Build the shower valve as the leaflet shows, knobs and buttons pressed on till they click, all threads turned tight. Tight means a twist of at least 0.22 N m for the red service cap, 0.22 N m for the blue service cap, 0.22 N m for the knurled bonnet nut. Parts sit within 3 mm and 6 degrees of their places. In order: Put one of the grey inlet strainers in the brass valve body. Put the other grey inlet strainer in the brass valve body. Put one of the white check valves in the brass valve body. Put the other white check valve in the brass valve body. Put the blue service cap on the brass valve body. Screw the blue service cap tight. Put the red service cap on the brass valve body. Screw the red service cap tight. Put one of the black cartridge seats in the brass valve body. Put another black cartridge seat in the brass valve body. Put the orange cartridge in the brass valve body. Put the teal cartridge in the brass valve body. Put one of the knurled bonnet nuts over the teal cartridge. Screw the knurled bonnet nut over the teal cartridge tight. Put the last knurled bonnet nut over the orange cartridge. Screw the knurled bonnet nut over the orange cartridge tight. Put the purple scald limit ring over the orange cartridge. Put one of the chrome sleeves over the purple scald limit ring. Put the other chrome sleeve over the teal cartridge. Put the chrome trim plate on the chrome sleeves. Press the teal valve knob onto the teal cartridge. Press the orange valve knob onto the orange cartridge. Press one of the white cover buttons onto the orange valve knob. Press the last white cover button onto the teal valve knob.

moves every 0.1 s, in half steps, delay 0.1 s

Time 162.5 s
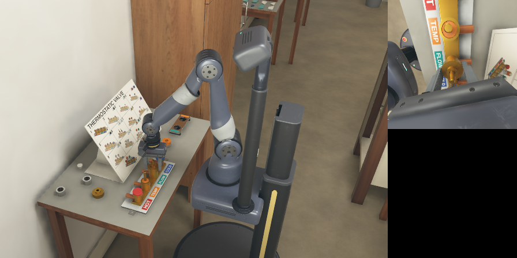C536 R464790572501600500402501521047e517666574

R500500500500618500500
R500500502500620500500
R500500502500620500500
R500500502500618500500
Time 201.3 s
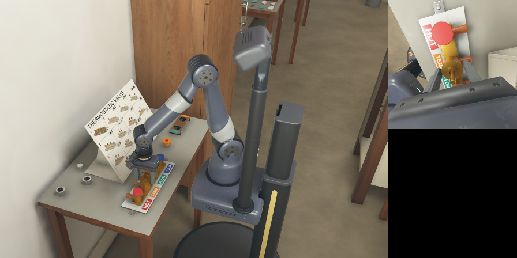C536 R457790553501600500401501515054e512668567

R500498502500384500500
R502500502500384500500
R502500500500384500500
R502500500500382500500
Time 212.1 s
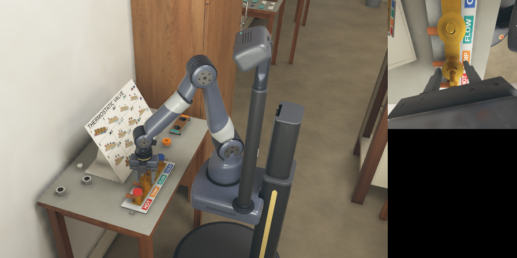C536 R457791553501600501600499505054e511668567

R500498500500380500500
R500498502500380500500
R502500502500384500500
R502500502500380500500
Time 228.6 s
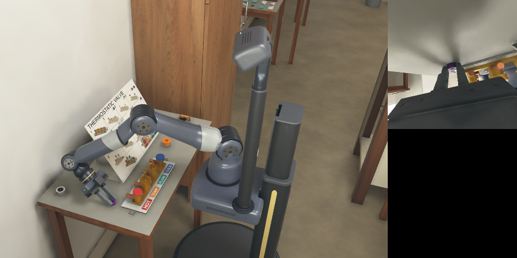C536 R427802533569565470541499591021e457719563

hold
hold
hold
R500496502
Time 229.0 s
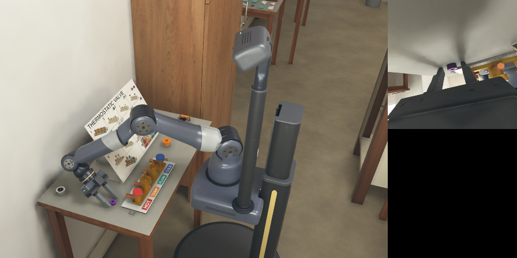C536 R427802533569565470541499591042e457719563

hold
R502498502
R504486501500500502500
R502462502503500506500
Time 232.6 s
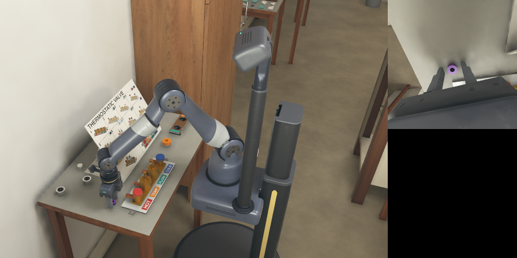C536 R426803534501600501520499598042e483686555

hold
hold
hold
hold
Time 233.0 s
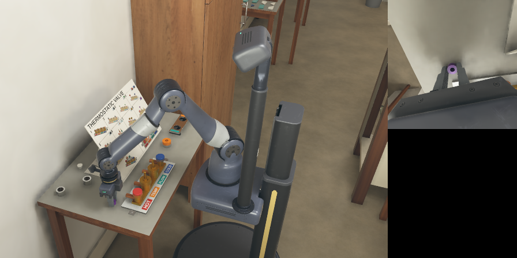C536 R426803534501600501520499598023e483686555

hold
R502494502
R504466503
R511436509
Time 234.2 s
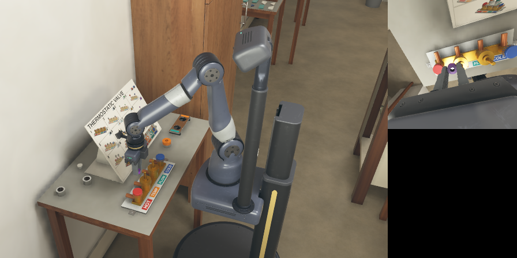C536 R453774550500600500530500595022e517666568

R526504513
R509500505500502500500
hold
hold
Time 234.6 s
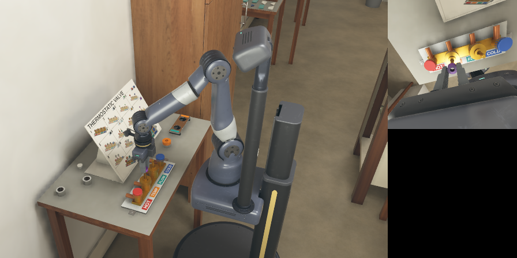C536 R458774553501600500533500595022e523664570

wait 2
R498504502
R498508502
R500512500
R502512500
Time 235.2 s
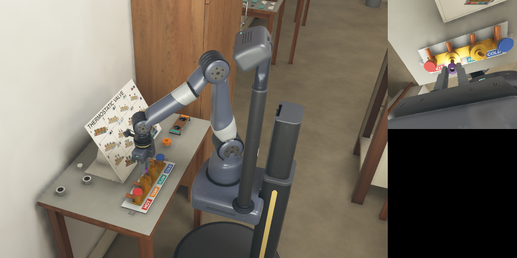C536 R457775553501600500533500595022e522665570

hold
R500502502
hold
hold
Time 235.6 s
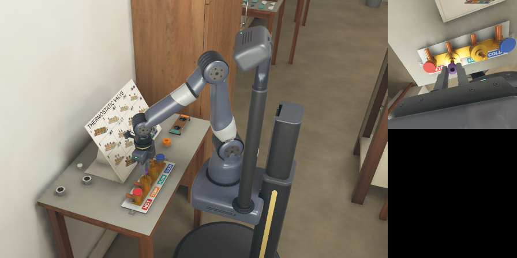C536 R457777553501600500533500595022e521665570

R502526502
R502548502
R500540500
R500516500
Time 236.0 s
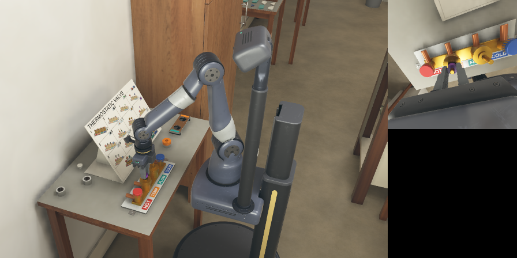C536 R457783553501600500533500595022e517666569

R502504502
hold
hold
R500500502500500500532
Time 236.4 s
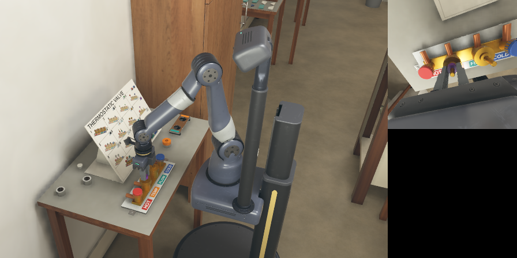C536 R457785553501600500533500595022e515666568

hold
hold
hold
R502498500
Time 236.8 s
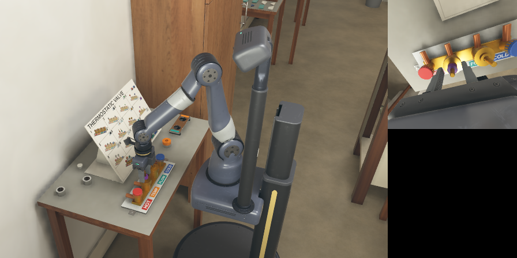C536 R457785553501600500533500595050e515666568

hold
R502494502
R500468502
R498444500
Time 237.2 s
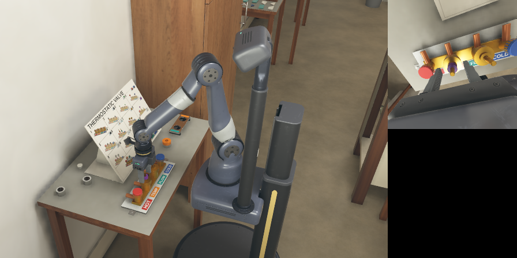C536 R457783553501600500533500595054e516666568

R486446500500498502500
R466464499500494502500
R435488495503490504500
R408510492503488506500
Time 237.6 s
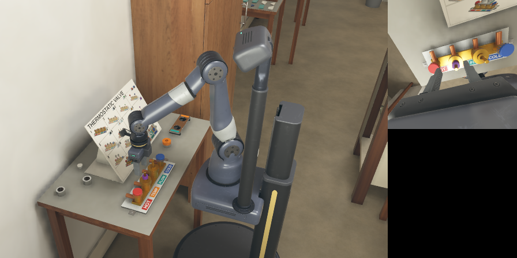C536 R452773552499600500530500596054e520665570

R390522491503486506500
R380528490501484508500
R378530490501484508500
R378528492501484508500
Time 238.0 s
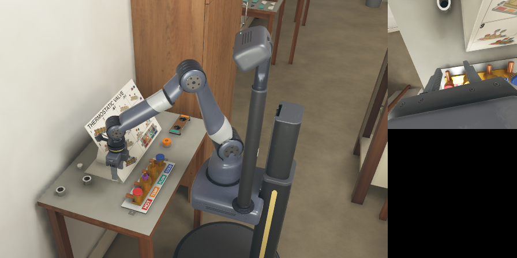C536 R427779549495600502519499598054e502672566

R378528492501484508500
R376530494501484510500
R378530496499484510500
R378530496499484510500
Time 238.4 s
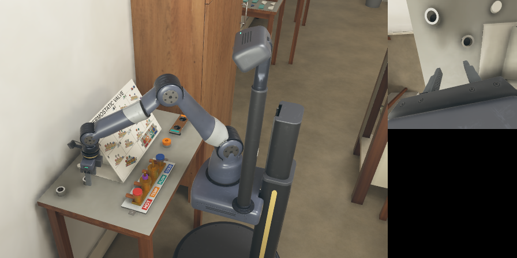C536 R403785547491600502509499600054e482685563

R385528497499484508500
R393528498499486508500
R417528499499490506500
R443526499499492506500
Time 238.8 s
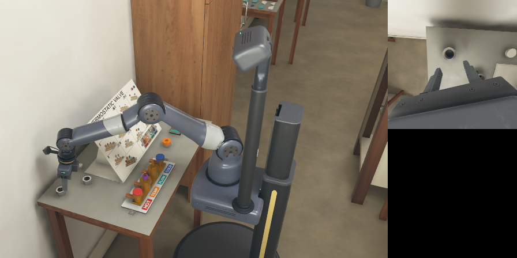C536 R376792546485599500496500600054e465704562

R474514499
hold
hold
hold
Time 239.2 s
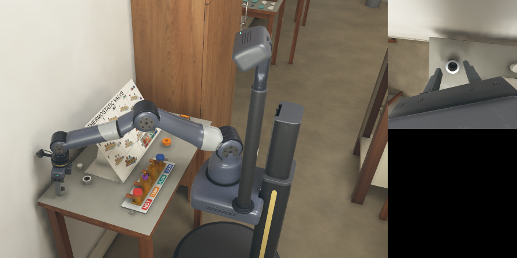C536 R370795546483599499494500600054e460713561

hold
hold
R502496500
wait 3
R502520502
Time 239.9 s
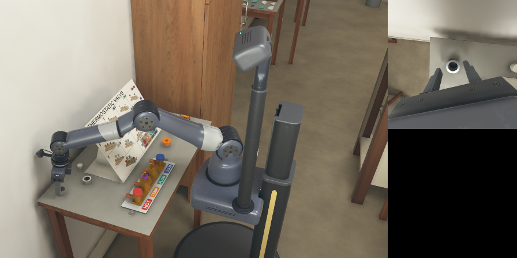C536 R370795546483599499494500600054e460713561

R502538502
R502528502
hold
hold
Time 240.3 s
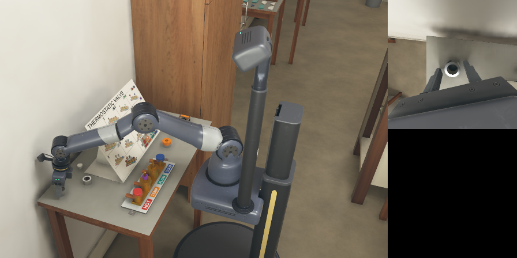C536 R370801546483599499494500600054e459715561

hold
R502498502500500500472
hold
hold
hold
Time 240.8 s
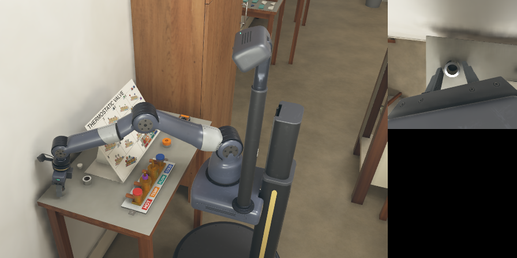C536 R370801546483599499494500600043e459715561

hold
R502498500
R506484501
R514458500
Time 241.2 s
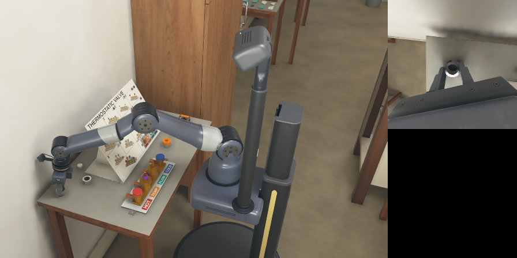C536 R370801546483599499494500600034e459715561

R538442501
R573444502500498500500
R602452505500496500500
R622456506500496500500
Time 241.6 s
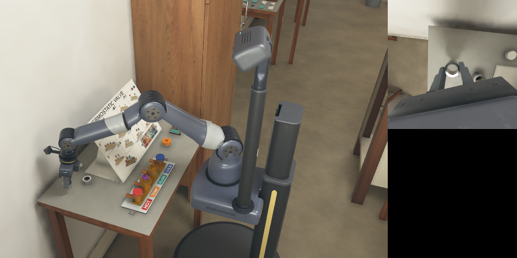C536 R381790546482598499493500600034e467702562

R628460507502496498500
R626462507502496498500
R626464509500494498500
R626464509500494498500
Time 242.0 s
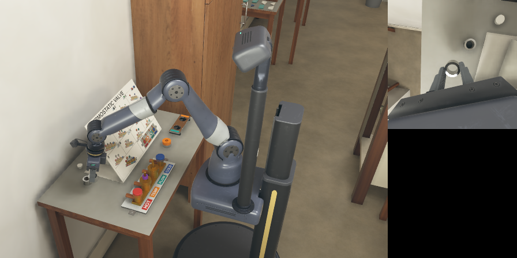C536 R408781548482598499489499599034e487681564

R629462511500494498500
R627462511500494498500
R625464512500494498500
R621468512500494498500
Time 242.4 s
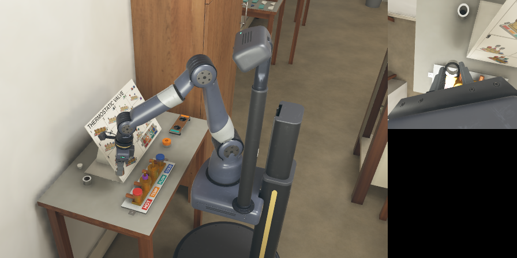C536 R436773550482598497485500599034e511668568

R604478510500494498500
R580496508
R549518506500498498500
R523540503
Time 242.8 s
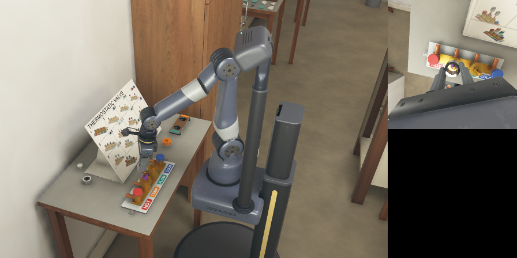C536 R456770552483598497481500598034e532663572

R506540501
R500520502
hold
hold
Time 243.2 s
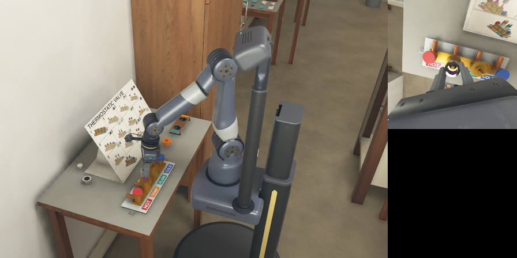C536 R457777553483599497481500598034e529663572

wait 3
R498500500
hold
R500500502
hold
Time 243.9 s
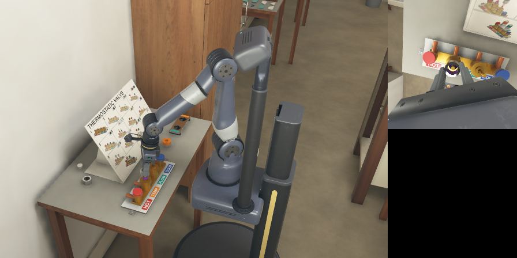C536 R457777553483599497481500598034e529663572

hold
R500502500
R500508500
R500512502
R502512502
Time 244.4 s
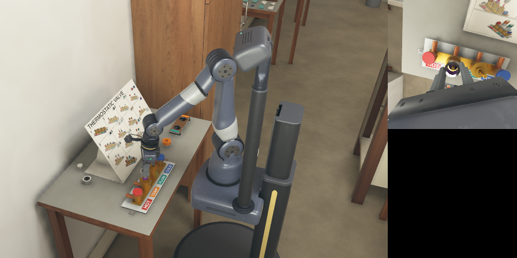C536 R457778553483599497481500598034e528663571

hold
hold
hold
R500514502
R500526502
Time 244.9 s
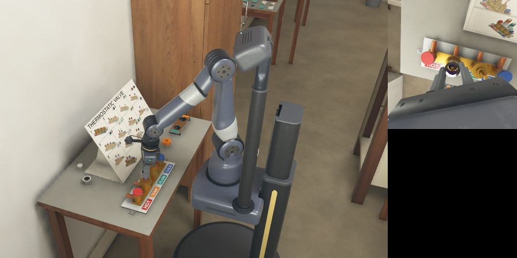C536 R457779553483599497481500598034e527664571

R500522502
R500512500
hold
hold
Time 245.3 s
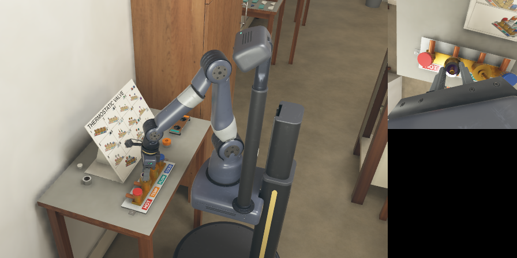C536 R457784553483599497481500598034e523664570

hold
R500500502500500500520
hold
hold
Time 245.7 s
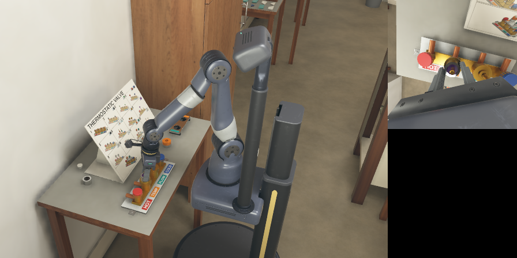C536 R457784553484599497481500598043e523664570

R502498502
hold
hold
R500482500
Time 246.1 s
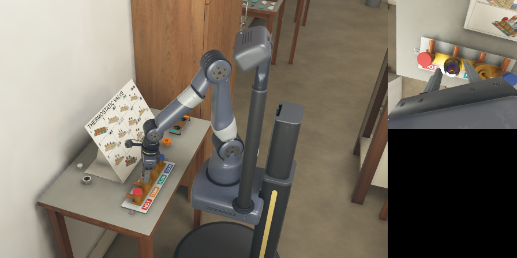C536 R457784553483599497481500598054e523664570

R500452500
R492444501500508500500
R476458503500524500500
R456482504500544500500
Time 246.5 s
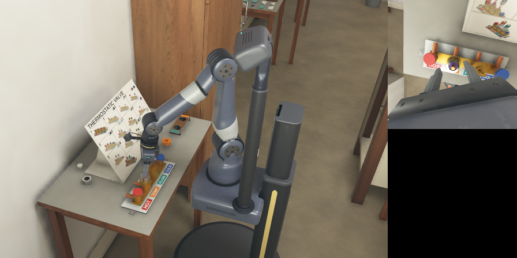C536 R456775553483599498486500599054e529663572

R436504505500564500500
R422518504500578502500
R418524505500586502500
R418526505500586502500
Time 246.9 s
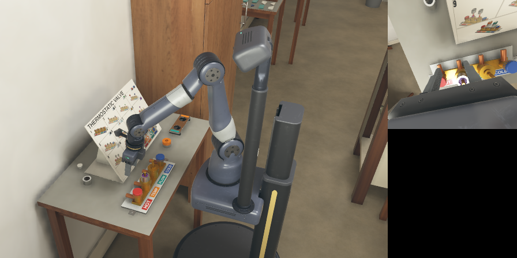C536 R441776553484598507536499593054e517666568

R418526507500586502500
R418526509500586500500
R417528511500588500500
R417528515500586502500
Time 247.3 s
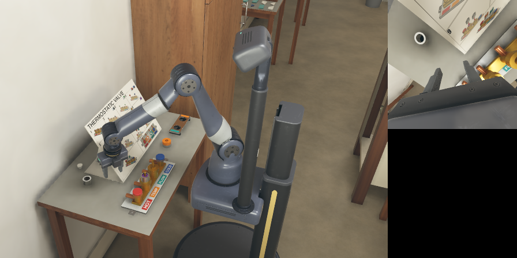C536 R422782554492598516586498551054e497675563

R418528521498588502500
R419530527496586503500
R420530533496582503500
R430532532496572503500
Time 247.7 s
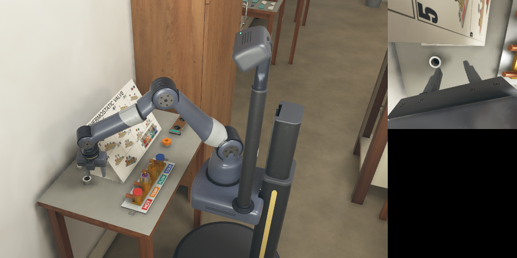C536 R406788558502598518600499497054e478689563

R447532525496552503500
R472520516498530502500
R489506508
R498498502
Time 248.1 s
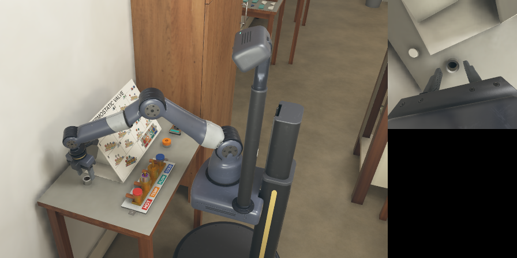C536 R394795563508599514590499455054e466702566

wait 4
R504498501
hold
hold
hold
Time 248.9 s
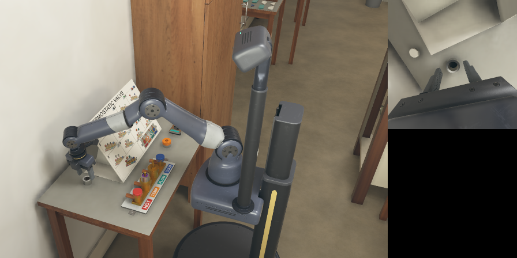C536 R394795563508599514590499456054e466702566

R504520501
R504538499
R504528499
hold
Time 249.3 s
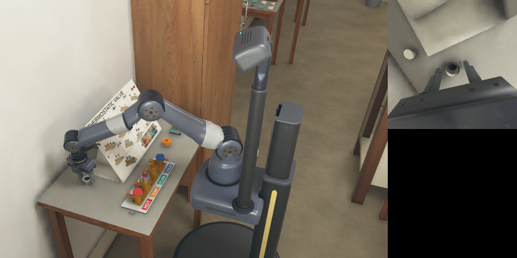C536 R394801563508599514590499456054e465704566

hold
R502498502498500500472
R502498502
hold
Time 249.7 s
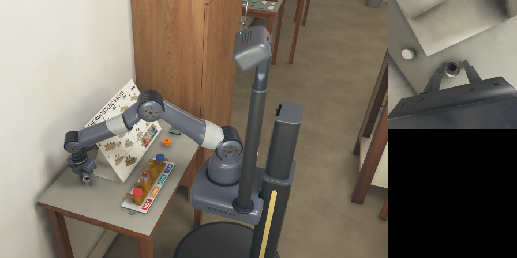C536 R394801563508599513590499456054e465704566

hold
hold
hold
R504492501
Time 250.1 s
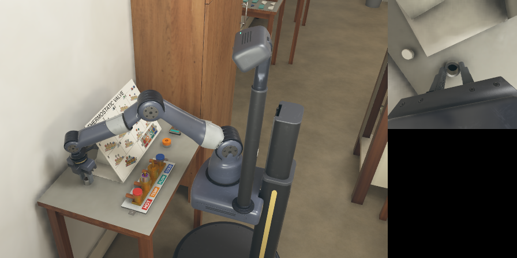C536 R394801563508599513590499456034e465704566

R508470499500498500500
R517448494500490500500
R546440482502472500500
R573442472502454500500
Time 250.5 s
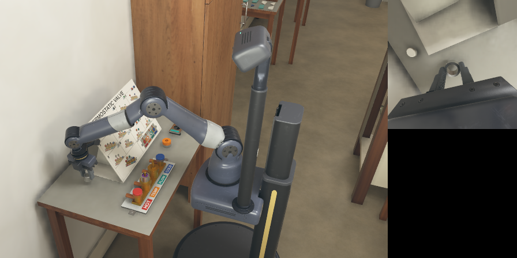C536 R396795562507599513591499459034e468700566

R595446471502440500500
R608450479500432500500
R612454493500430500500
R612456507500430498500
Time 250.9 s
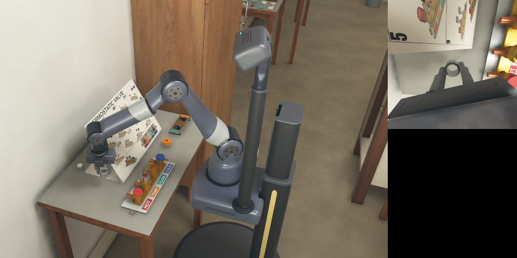C536 R418782557499599516600500507034e486682564

R614458523500428498500
R611462534498430498500
R610466540498432498500
R609468544500432498500
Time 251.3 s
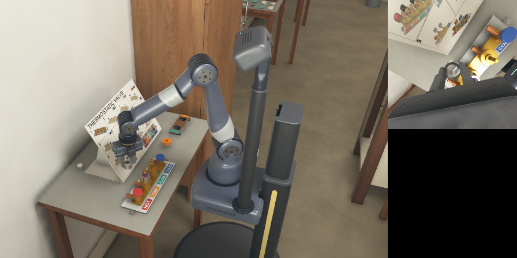C536 R442773562491599512582500558034e512668569

R598474541502438498500
R582486538502448498500
R554510525500466498500
R528534514500482498500
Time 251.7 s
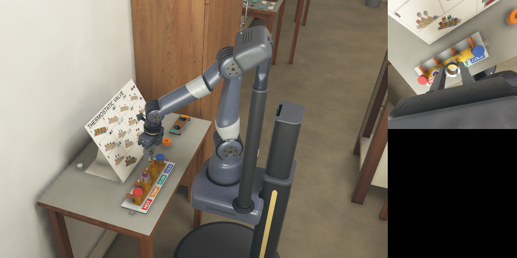C536 R462769571487599507550500587034e536663574

R511548507500492500500
R504550503500498500500
R502530502
hold
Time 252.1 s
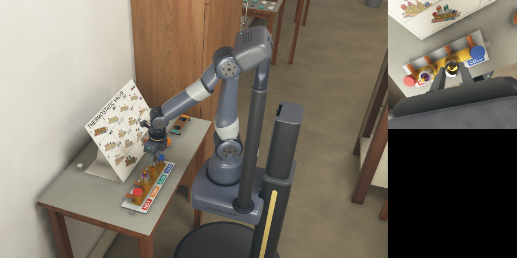C536 R464779572488599507545500589034e533663574

hold
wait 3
R498500500
hold
R498500502
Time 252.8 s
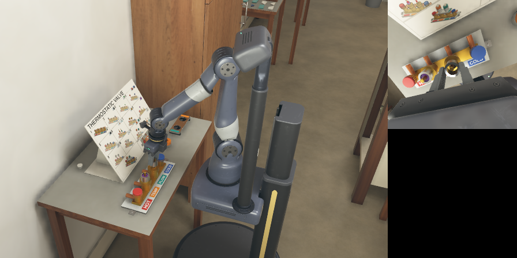C536 R464780572487599507545500589034e532663574

R500500502
hold
hold
R500504500
R500508500
